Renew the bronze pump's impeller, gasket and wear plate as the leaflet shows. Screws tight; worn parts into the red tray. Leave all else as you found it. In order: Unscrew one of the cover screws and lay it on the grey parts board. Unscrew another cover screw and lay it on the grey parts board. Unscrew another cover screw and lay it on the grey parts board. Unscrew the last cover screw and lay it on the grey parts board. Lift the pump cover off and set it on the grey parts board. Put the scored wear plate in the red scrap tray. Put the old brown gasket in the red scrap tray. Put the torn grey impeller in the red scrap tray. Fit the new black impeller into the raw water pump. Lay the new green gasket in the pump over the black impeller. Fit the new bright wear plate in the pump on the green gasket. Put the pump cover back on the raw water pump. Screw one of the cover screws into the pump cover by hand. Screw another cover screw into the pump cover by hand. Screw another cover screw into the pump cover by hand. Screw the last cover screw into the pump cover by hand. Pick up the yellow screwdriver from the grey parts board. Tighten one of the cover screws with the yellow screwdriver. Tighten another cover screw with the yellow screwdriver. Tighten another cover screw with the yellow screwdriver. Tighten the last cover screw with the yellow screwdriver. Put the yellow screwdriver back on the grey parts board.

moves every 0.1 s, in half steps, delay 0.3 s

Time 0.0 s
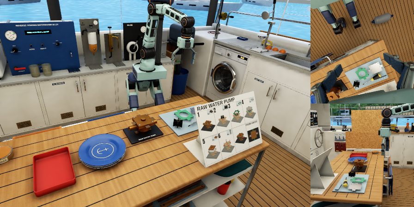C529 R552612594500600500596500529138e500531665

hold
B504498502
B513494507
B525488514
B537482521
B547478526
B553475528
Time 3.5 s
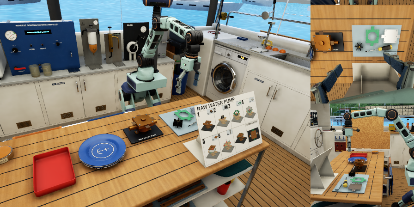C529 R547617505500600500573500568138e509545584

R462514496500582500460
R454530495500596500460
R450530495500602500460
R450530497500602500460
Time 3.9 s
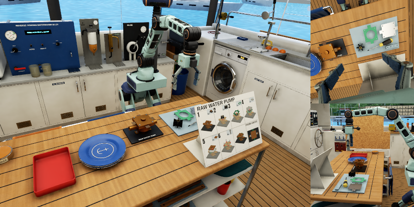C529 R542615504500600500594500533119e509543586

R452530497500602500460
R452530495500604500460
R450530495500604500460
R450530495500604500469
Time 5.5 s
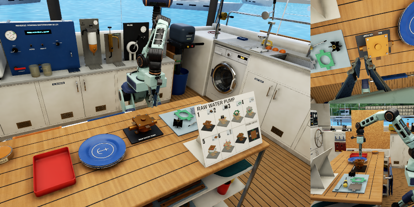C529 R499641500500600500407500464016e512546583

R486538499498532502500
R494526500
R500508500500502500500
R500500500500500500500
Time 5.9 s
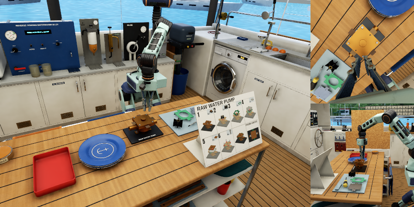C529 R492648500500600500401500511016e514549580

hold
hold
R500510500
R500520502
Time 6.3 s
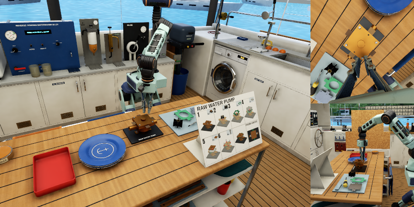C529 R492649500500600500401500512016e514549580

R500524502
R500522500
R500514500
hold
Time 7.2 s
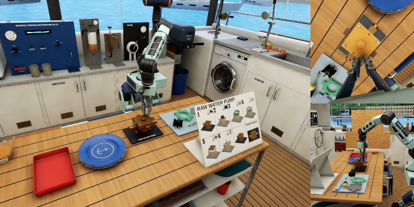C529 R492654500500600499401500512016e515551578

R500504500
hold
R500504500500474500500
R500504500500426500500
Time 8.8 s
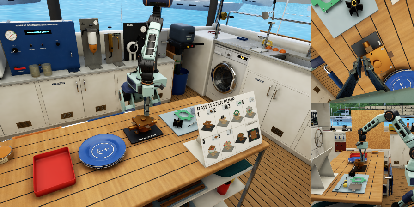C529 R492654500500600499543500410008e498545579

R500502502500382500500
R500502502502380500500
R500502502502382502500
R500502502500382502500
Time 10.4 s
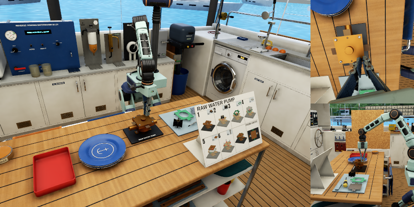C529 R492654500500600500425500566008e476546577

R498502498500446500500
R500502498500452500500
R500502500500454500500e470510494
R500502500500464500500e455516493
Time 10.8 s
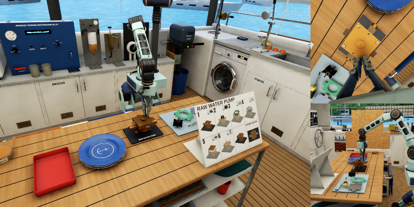C529 R492654500500600500400500504008e471547577

hold
R498502498500496500500
R498502498500500500500
hold
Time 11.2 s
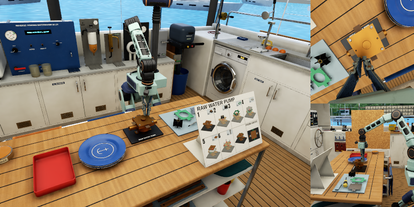C529 R492654500500600500403500474008e465549576

R500502498500502500510
R500502498500500500505
R500502500500500500500
R500500500
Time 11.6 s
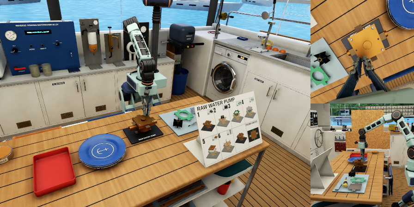C529 R492654500500600500404500474008e465549576

R500500500500528500500
R500498500500574500500
R502496500500606500500
R500496500500616500500
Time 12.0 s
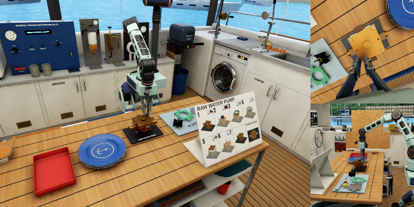C529 R492654500500600500403500476013e466549576

R500496500500620498500
R500498500500618498500
R500500500500618500500
R500500500500620500500
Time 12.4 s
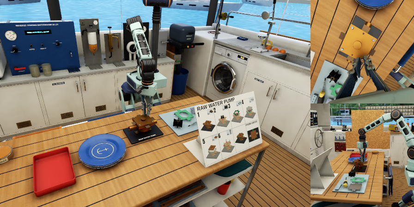C529 R492654500500600500414500552013e472546577

R500500500500618500500
R500500500500618500500
R502500500500618500500
R502500500500618500500
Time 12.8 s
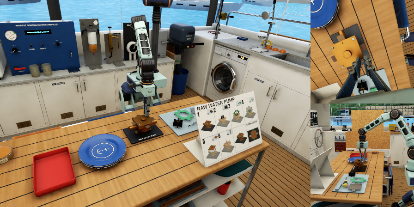C529 R492654500500600500486500599013e478545578

R500500500500618500500
R500500500500618498500
R500500500500618498500
R500500500502618500500
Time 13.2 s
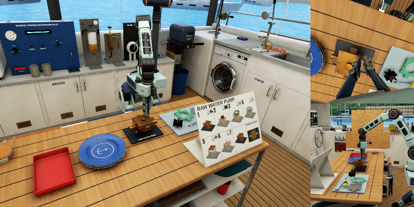C529 R492654500500600500568501574013e485544578

R500500500502618500500e518502499
R500500500500620500500
R498500500498618500500
R502500500500620500500
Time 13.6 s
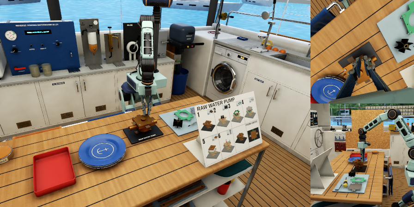C529 R492654500500600500600500493013e489544578

R500500500500620498500
R500502500500620498500
R500500500500618500500
R500500500500618500500
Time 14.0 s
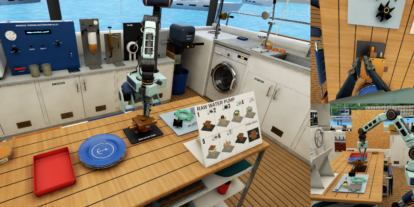C529 R492654500500600500558500418013e495545579

R500500500500620500500
R500502502500620500500
R500502500500618500500
R500504500500616500500
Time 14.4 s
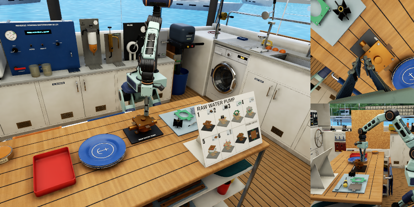C529 R492653500500600500474500404013e501545579

R500504500500620500500
R500506500500620500500
R500504500500594500500
R500504502502546500500
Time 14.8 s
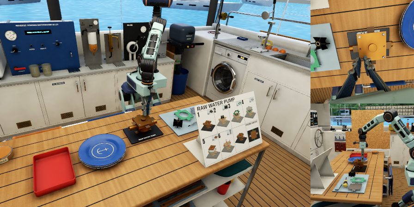C529 R492654500500600500409500460013e507547579

hold
R500504502
R500504502500498500500
hold
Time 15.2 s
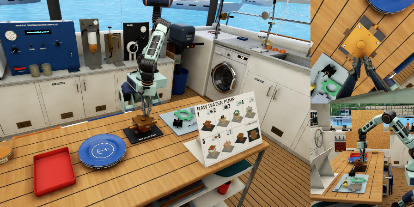C529 R492654500500600500401500513013e511549578

hold
R500504502502498500494
R500504502502498500494
R500504500500498500494
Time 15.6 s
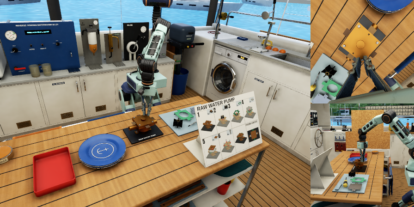C529 R492654500500600499401500513013e511549578

hold
hold
hold
hold
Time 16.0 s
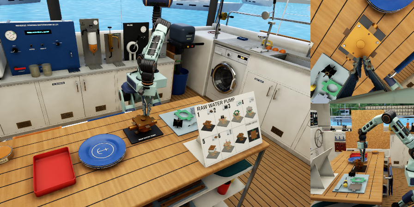C529 R492654500500600500401500513008e511549578

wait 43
R500504500500472500500
R500504500500426500500
R500502500500392500500
R500502500500380500500
R500502500500378500500
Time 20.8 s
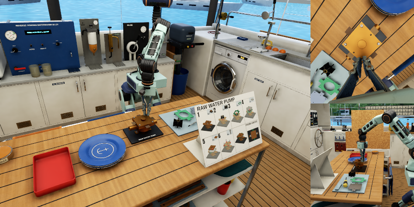C529 R492654500500600500401500488008e509548578

R500502500500378500500
R500502500500380500500
R500502500500382500500
R500502500500382500500
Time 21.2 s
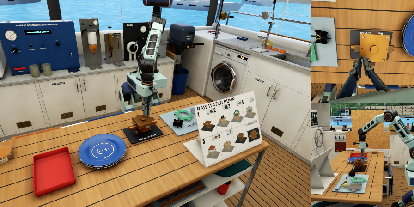C529 R492654500500600500447499415008e502546579

R502502500500380500500
R502502500500382500500
R500502500502380500500
R500502502502382500500
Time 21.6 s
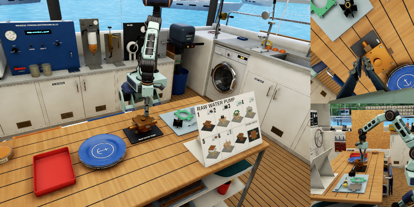C529 R492654500500600499532499405008e497545579

R500502502500382500500
R500502502500382500500
R500502502500382502500
R500502502500382502500
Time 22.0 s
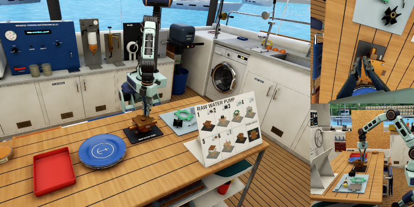C529 R492654500500600500594500466008e491545578

R500502502500382500500
R500502502502382500500
R498502502502380500500
R498502500500382502500
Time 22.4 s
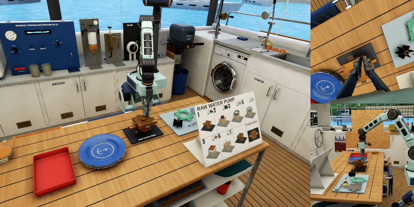C529 R492654500500600499586501551008e486544578

R498502500500382502500
R498502500500380500500
R498502500500382500500
R498502500500380502500
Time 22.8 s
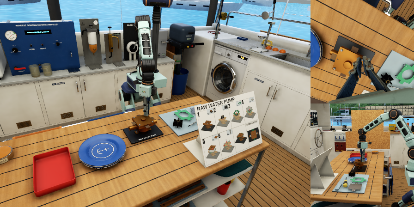C529 R492654500499600499514501599008e480545578

R498502500500382502500
R498502500500382500500
R498502500500384500500e462512494
R498502500500384500500
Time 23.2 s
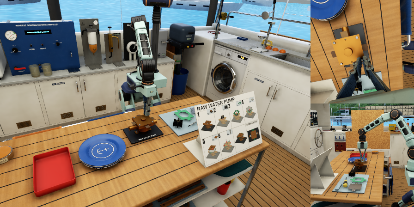C529 R492654500500600500432500573008e475546577

R498502500500382500500
R498502498500408500500e457518493
R498502498500456500500
hold
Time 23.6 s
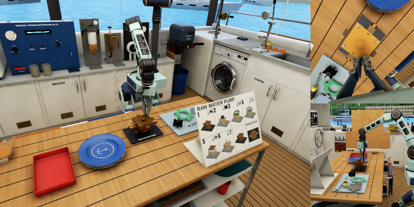C529 R492654500500600500400500493008e467548576

hold
R500502498500502500505
hold
hold
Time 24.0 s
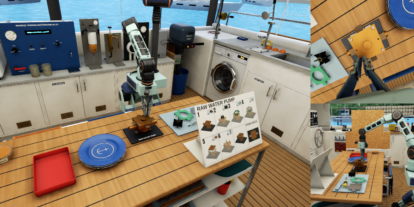C529 R492654500500600500404500473008e463550576

hold
R500500500500508500500
R500500500500550500500
R500498500500594500500
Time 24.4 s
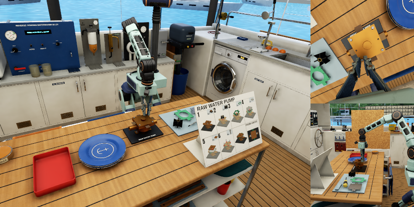C529 R492654500500600500403500474013e463550576

R502496500500614500500
R500494500500618500500
R500496500500618498500
R500500500500618498500
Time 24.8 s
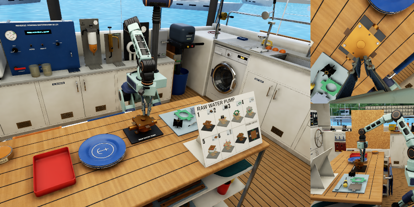C529 R492654500500600500405500531013e468548576

R500500500500620500500
R502500500500618500500
R500500500500616500500
R500500500500616500500
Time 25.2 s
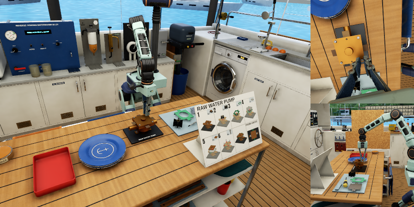C529 R492654500500600500465500594013e475546578

R500500500500618500500
R500500500500618500500
R500500500500620500500e518498501
R500500500500620498500
